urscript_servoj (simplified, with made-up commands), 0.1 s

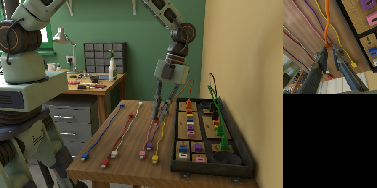R joints 2 45 14 92 -19 62 -52, 496 23 86, -25 -17 -95, 93 -31 -19, 15. Torso joints 422. Base. Camera 567 -712 384, -17 94 -29, 98 17 -1
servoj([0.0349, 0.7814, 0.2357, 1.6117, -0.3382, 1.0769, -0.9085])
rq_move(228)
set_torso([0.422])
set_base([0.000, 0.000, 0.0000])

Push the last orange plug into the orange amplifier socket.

servoj([0.1893, 0.8083, 0.3608, 1.5537, -0.2197, 1.0081, -1.1272])
rq_move(255)
